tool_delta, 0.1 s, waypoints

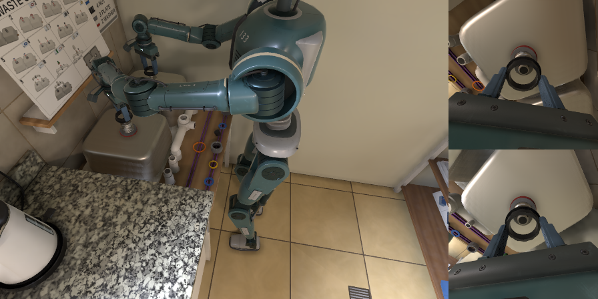R -336 692 1078, 0 100 -1, -81 1 59, 58. L -388 693 762, 1 100 1, -67 0 74, 59. Base. Camera 927, 2 77 64, 100 -2 0

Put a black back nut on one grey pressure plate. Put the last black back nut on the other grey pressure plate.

R499499508500500501487 L502500508500500501486 B500500500
